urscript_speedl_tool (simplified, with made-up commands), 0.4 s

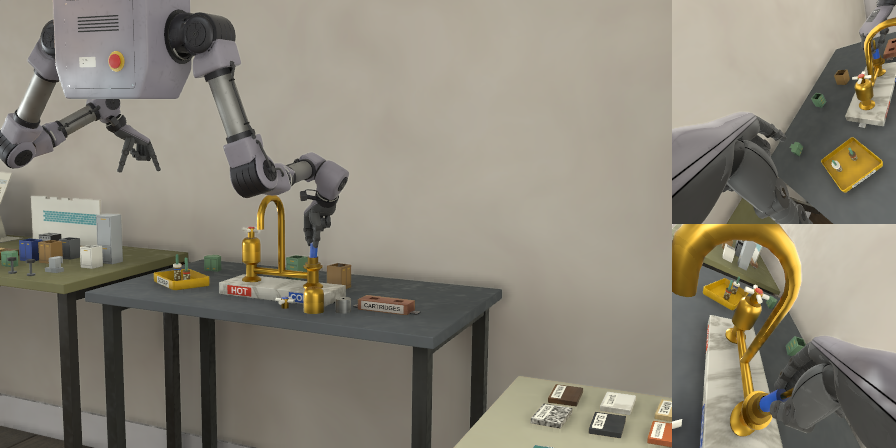R -64 395 2389, -1 100 3, -37 -3 93, 14, tips 15 31 124, 22 59 125, 5 60 125, -12 43 56, -28 40 51. L -607 203 2626, 0 100 0, -85 0 -52, 71, tips 15 12 123, 26 -105 125, 5 -44 74, -11 -40 66, -27 -38 59. Base. Camera 561, 0 14 99, 100 0 0

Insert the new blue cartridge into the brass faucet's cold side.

right: speedl(in_tool([0.009, 0.007, 0.002, 0.00, 0.00, 0.00]), a=5)
right: rq_move(255)
right: set_thumb([0.000, -0.003, 0.002])
right: set_index([0.000, 0.000, 0.000])
right: set_middle([0.000, 0.000, 0.000])
right: set_ring([0.000, 0.000, 0.000])
right: set_little([0.000, 0.000, 0.000])
left: speedl(in_tool([0.000, 0.000, 0.000, 0.00, 0.00, 0.00]), a=5)
left: rq_move(65)
left: set_thumb([0.000, 0.000, 0.000])
left: set_index([0.000, 0.000, 0.000])
left: set_middle([0.000, 0.000, 0.000])
left: set_ring([0.000, 0.000, 0.000])
left: set_little([0.000, 0.000, 0.000])
set_base([0.000, 0.000, 0.000])
